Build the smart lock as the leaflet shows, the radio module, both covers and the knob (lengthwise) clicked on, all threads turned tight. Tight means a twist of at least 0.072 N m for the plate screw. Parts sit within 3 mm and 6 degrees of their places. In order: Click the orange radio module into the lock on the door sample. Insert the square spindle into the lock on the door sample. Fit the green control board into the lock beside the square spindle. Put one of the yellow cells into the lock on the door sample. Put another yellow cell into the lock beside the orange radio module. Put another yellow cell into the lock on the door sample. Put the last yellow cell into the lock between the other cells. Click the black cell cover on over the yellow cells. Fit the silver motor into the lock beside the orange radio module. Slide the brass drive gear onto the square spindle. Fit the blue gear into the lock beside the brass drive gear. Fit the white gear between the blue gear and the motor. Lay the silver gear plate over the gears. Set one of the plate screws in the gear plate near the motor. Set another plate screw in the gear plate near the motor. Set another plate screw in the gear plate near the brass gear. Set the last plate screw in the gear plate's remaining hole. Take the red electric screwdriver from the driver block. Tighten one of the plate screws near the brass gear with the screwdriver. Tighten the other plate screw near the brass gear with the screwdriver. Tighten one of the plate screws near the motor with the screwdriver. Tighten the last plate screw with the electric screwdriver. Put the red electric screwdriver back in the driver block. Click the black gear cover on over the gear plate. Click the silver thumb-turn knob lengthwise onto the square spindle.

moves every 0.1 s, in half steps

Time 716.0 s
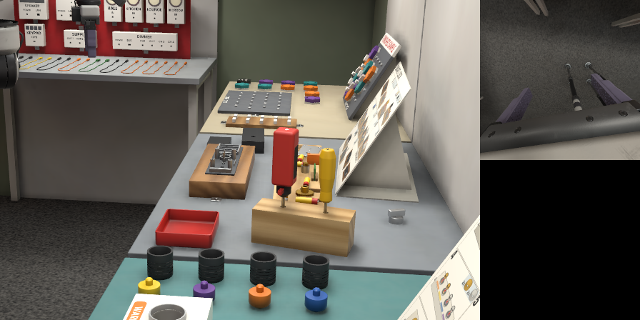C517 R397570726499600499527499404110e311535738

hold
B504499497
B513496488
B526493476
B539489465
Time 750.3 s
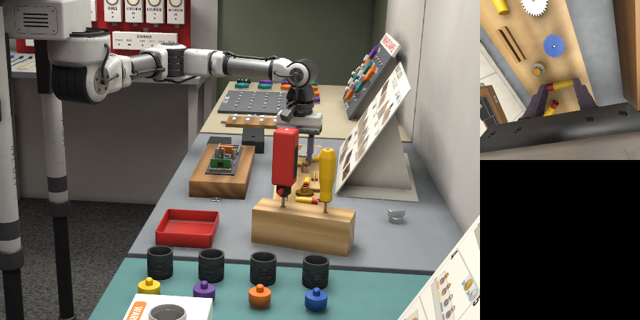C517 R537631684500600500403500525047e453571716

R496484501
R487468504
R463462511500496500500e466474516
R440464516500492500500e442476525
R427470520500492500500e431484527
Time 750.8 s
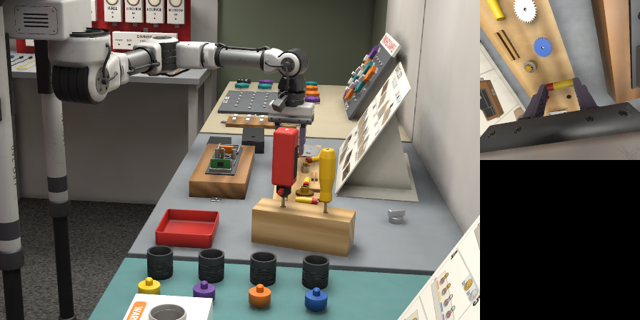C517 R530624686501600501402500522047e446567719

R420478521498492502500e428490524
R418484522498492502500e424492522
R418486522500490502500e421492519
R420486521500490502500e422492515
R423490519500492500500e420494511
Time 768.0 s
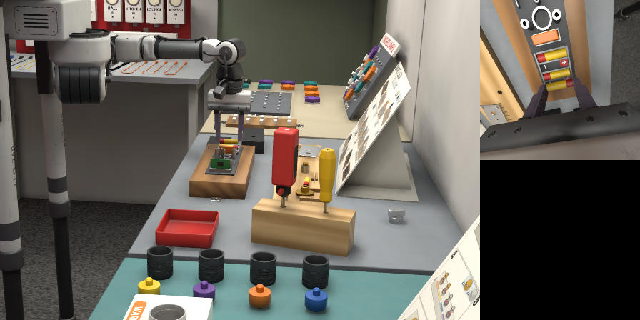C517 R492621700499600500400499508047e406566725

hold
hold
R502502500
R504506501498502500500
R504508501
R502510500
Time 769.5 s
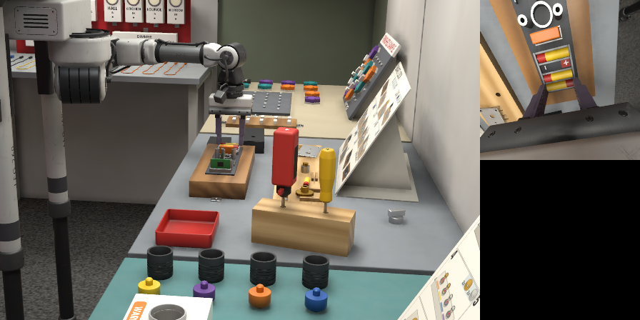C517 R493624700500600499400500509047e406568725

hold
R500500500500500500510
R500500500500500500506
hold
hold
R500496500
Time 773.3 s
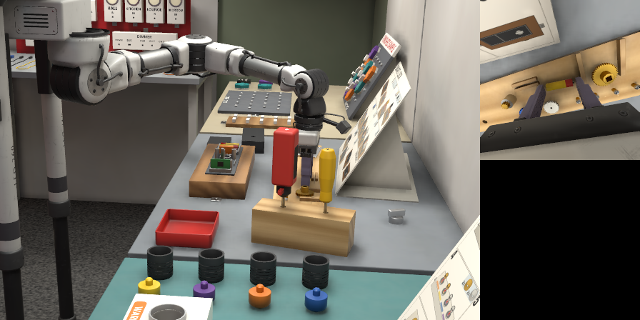C517 R539631646500600500483500401056e470564704

hold
R500500500500500500490
R500500500500500500490
R500500500500500500490
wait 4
R498484502500502500500
R492468509500506500500
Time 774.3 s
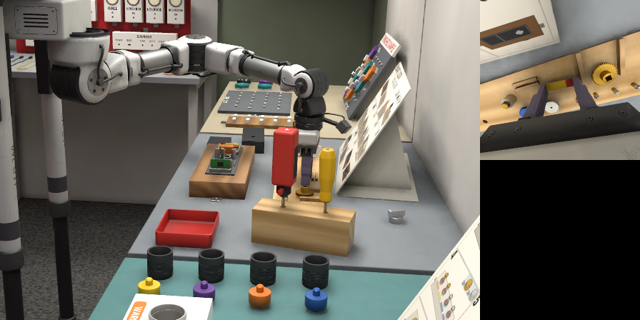C517 R539630646500600500483500401047e470564704

R474456525500522500500e469476522
R455456542500540500500e450476535
R442462556500550500500e434478542
R437470561502556502500
R432476564502560502500
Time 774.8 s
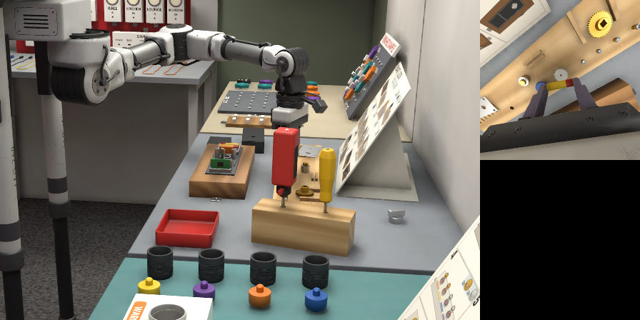C517 R528620658500600500449500414047e456559713

R429478569500566502500
R421480578500572502500e400502541
R414478583502578502500e389498537
R412480582502578502500e386504530
R415488579502576502500e387512522
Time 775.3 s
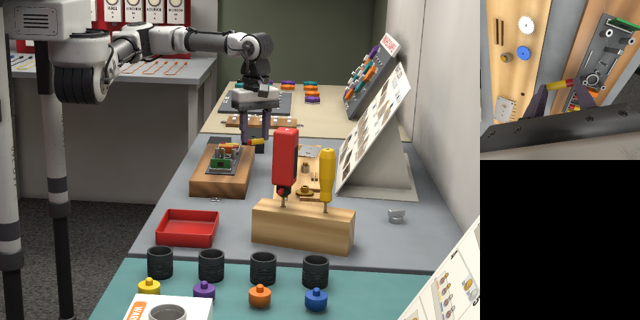C517 R506614678500600500407500464047e428559723

R424506573502570502500e395520516
R434524562502560502500e411530509
R457534540500538502500e444528503
R480534518500518500500e471518500
R495522507
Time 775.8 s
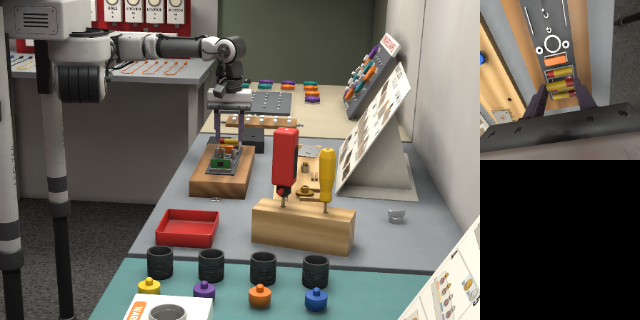C517 R492619691500600500400500507047e409565725

R500508502500502500500
hold
hold
hold
R500504500
R498510500500502500500
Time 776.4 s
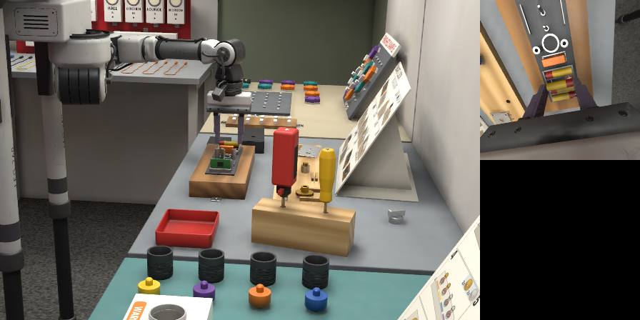C517 R492621692500600500400500508047e408566725

R498512500
R500512500
R502510500
R500510500
R500508500
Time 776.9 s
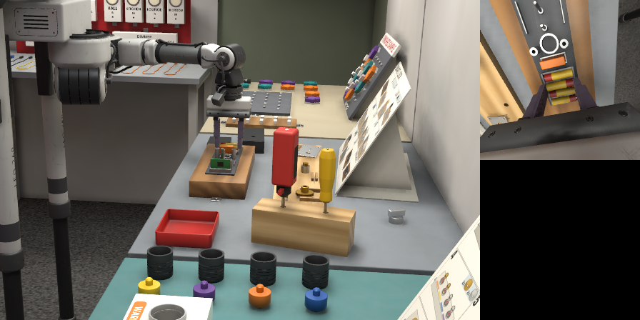C517 R492623692500600500400500509047e408568725

hold
hold
R500502500500500500510
R500502500500500500506
hold
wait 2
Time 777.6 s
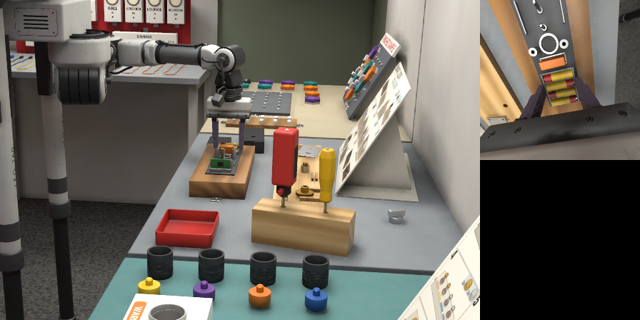C517 R492624692500600500400500509055e408568725

hold
R500494500
R499480504
R496472522500500500504
R493474547
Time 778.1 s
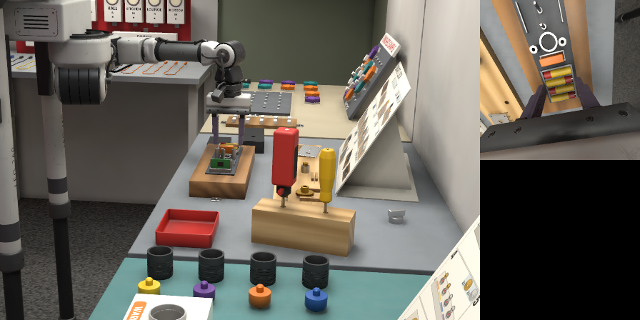C517 R492621693500600500400500509053e407567725

R490486569500498500508e468490498
R489496577
R486504579502500500504
R486508579502500500500
R488510579502498500504
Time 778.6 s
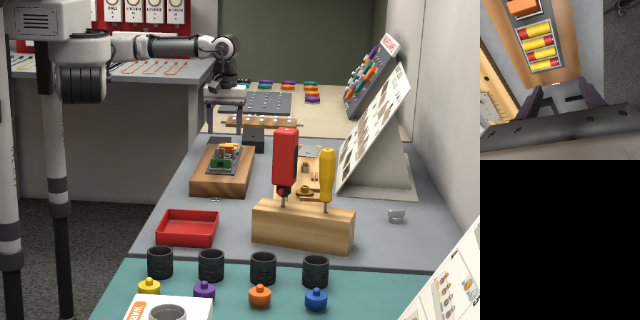C517 R489620713500600500400500508065e400567725

R486512579e484504497
R486514579500500500504e484502499
R487512577500500500500e492502498
R487516573500498500503
R488524569
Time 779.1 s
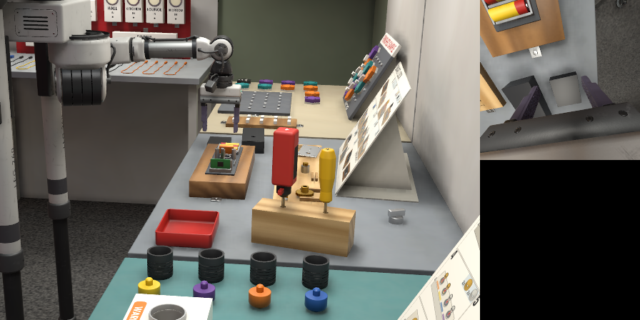C517 R486623733500600499400500507076e396569724

R493524558
R494528538502500500500
R498522520
hold
hold
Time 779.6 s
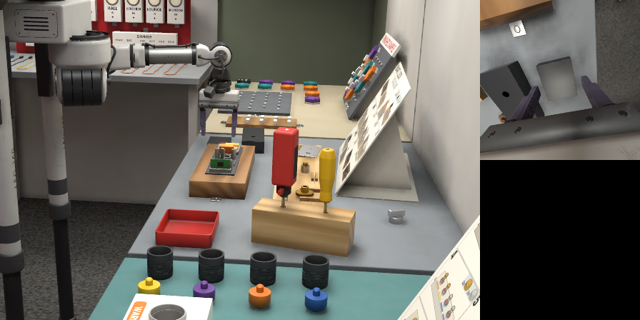C517 R485629743500600500400500507076e396572724

hold
R502512498
R505526497
R505532497
R502530500
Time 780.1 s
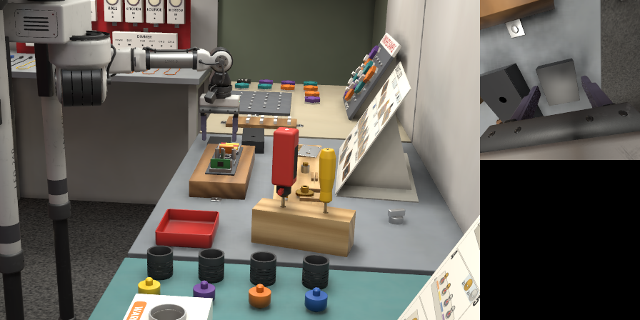C517 R485633742500600500400500507076e397575724

R500520500
R500508500
hold
R500498500500500500460
R500498500500500500460
R500500500500500500460
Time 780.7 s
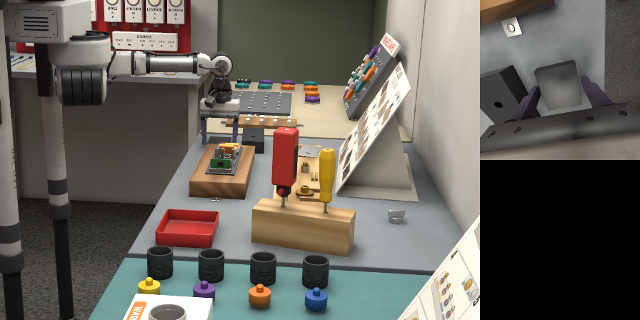C517 R485635742500600500400500507076e397576724

hold
R500500500500500500460
R500500500500500500490
R500500500500500500490
R500500500500500500490
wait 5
R500484498
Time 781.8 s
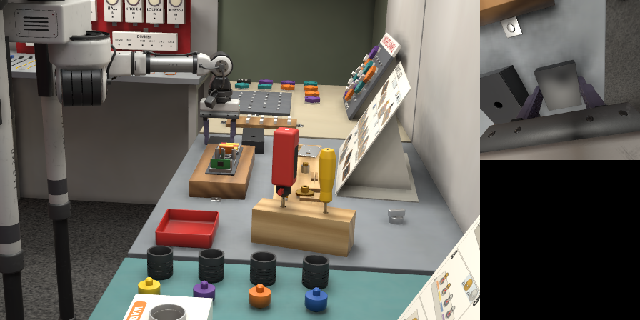C517 R485635742500600500400500507063e397576724

R502466492
R504452468e498470502
R509448443
R511452425
R513462413
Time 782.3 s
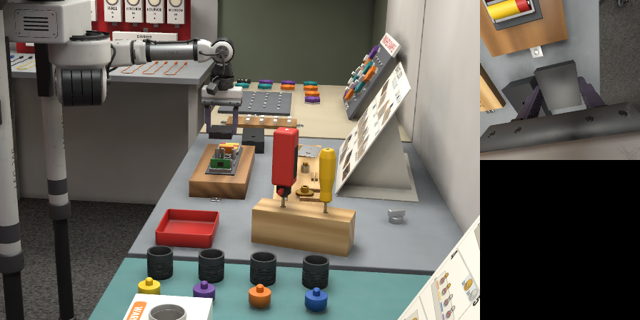C517 R487623729500600501400500507063e397570724

R514468409498502500500e514480501
R515472405e518478502
R515476405e522482502
R514480409
R514490411
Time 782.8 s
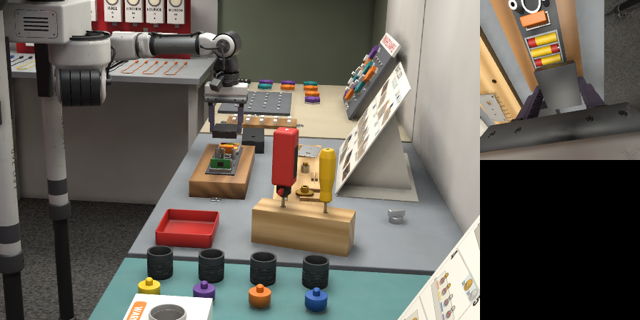C517 R490617707500600500400500508063e402566725

R513498417
R510512441
R505522466e514502501
R503518486e504500501
Re502504500
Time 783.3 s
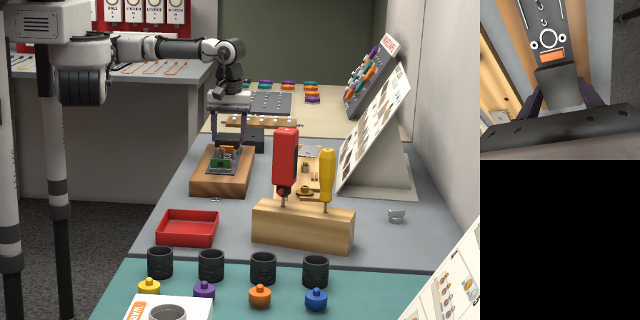C517 R492620693500600500400500508063e408566725

hold
hold
R500508500
R500516500
R500516500
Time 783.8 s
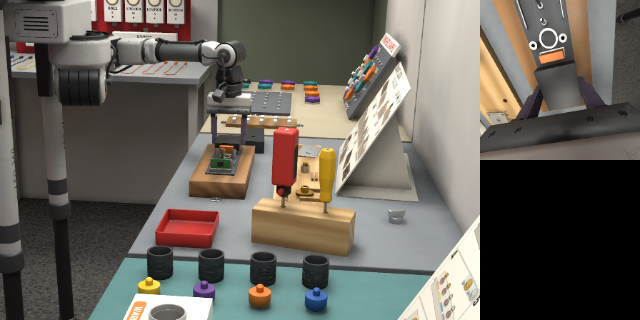C517 R492622693500600500400500508063e408568725

R500510502
hold
hold
R500502502
R500498502
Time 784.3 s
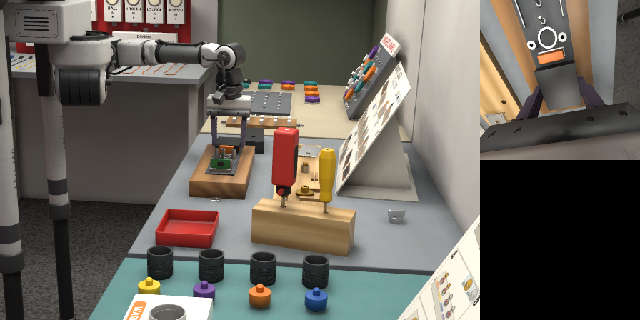C517 R492623694500600500400500508063e408568725

hold
R498500500
R500500498
R502500498
R502500498500500500500
R500502502
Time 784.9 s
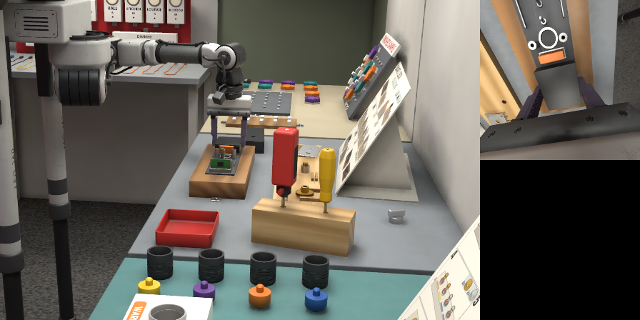C517 R492623694500600500400500508063e408569725

hold
R498500500
hold
hold
R500510500
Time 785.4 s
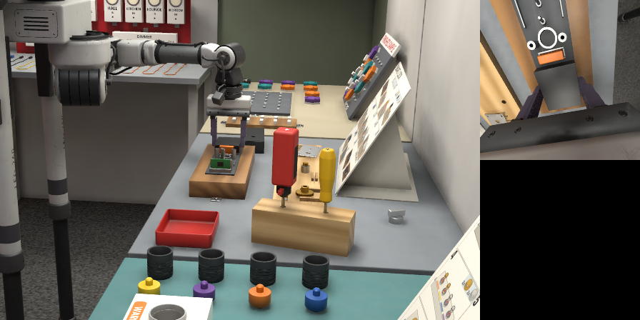C517 R492623694500600500400500508063e408569725

R500520500
R500520500
R500516500
hold
hold
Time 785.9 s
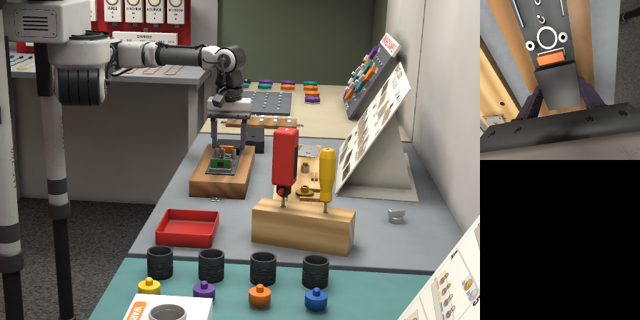C517 R492625694499600500400499508063e408570725

R500506500e496494499
R500498500e496490499
R500496500e498498500
hold
hold
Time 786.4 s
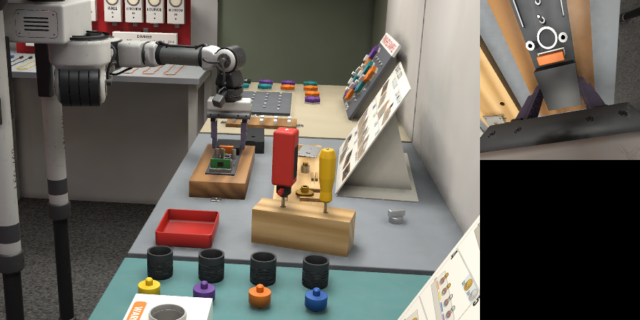C517 R492625694499600500400499508063e408569725

hold
R500500500500500500500
hold
hold
hold
R500500500500500500510
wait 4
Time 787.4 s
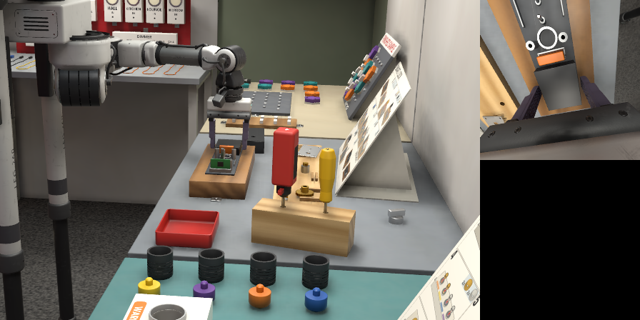C517 R492625694499600500400499508073e408569725

R500486500
R500470500500500498494
R518462493500498498500
R540462484500496500487
R560472475e572478496
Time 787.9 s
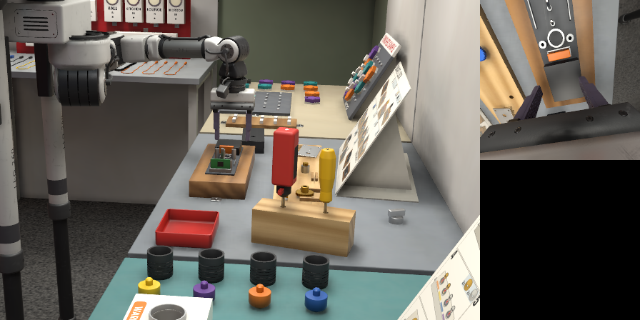C517 R496617692500600500400500507061e413566725

R569484471500496500491e577480493
R571492469500494500500
R571496469500494500491
R580500469500494498500
R586502466500494498491e586496477
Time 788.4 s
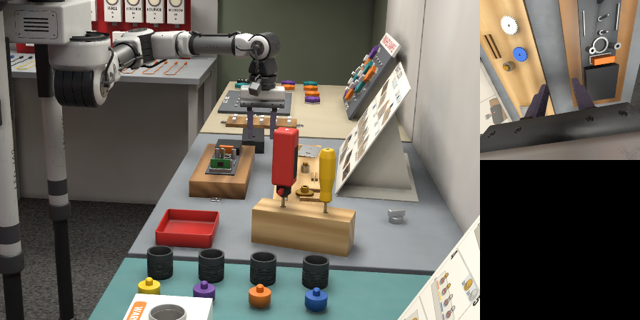C517 R515615684500600500400500502043e434563722

R589504463500494500500e592496469
R589506463500494500493e589498465
R582520466500494498500e578508465
R575530470500494498500e566512466
R551536480500496498500
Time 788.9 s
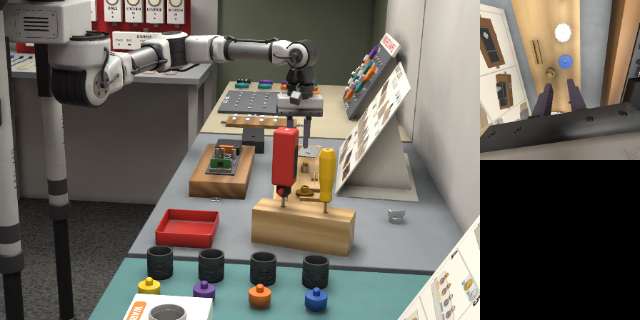C517 R538619675499600500400499496027e456564713

R527534489500498498500
R509522498
R502508500
hold
hold
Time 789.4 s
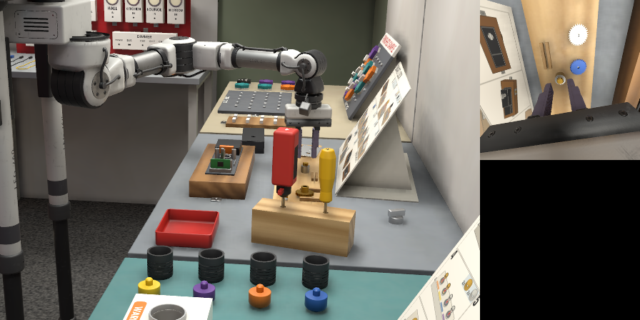C517 R541624673500600500400500495027e460566711

R498510500
R498520498
R500524498
R500520498
R500512500
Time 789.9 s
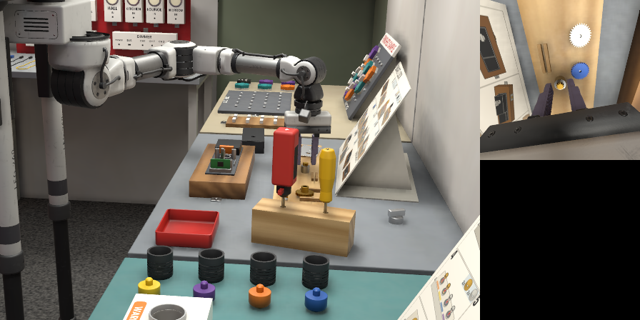C517 R541628673500600500400500495027e460569712

hold
hold
R500502500500500500496
hold
hold
hold
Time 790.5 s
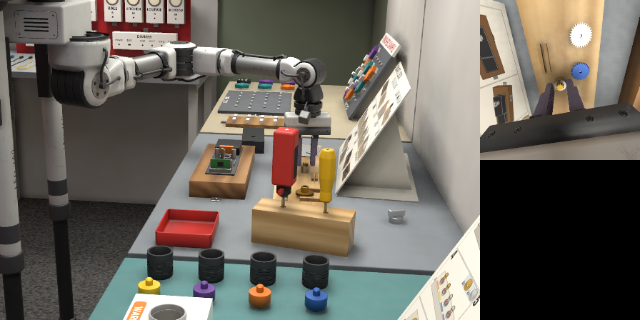C517 R541629673500600500400500495023e460569712

R500498500500500500496
hold
R500500500500500500496
hold
R500500500500500500496
